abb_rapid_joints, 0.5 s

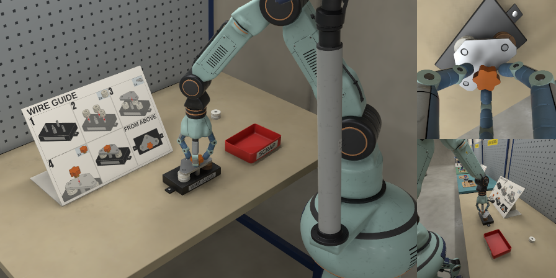R joints -19 22 116 -3 36 -167, 402 139 89, 0 0 -100, -99 -14 0, 40, tips 0 -29 146, 24 14 146, -24 14 146. Torso joints 289. Base. Camera -558 1183 1046, 56 -64 -53, -76 -66 -1
MoveAbsJ [-18.5,21.6,115.7,-3.5,36.0,-166.7], vmax, fine, tool0;
g_MoveTo 40.2;
Set_thumb [0.0,-28.9,146.0];
Set_index [23.9,14.0,145.9];
Set_middle [-24.2,13.5,146.0];
Set_torso [289.0];
Set_base [0.0,0.0,0.0];

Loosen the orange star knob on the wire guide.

MoveAbsJ [-18.6,21.6,115.8,-3.6,35.9,-146.4], vmax, fine, tool0;
g_MoveTo 44.3;
Set_thumb [0.0,-30.4,146.3];
Set_index [25.9,15.5,146.9];
Set_middle [-26.7,15.5,146.0];
Set_base [-0.1,0.0,0.0];
